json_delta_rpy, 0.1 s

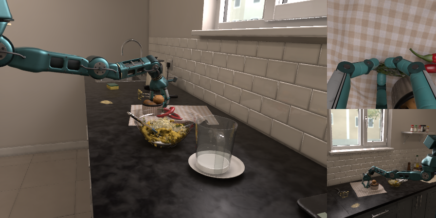R 703 -300 42, 13 -13 -98, -97 -24 -9, 19, tips 0 -14 151, 14 8 151, -20 12 153. Camera -404 -868 385, 86 43 -28, 46 -89 3

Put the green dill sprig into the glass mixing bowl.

{"arm": {"position": {"x": -0.1, "y": 0.5, "z": 8.5}, "grip": 0.03}}
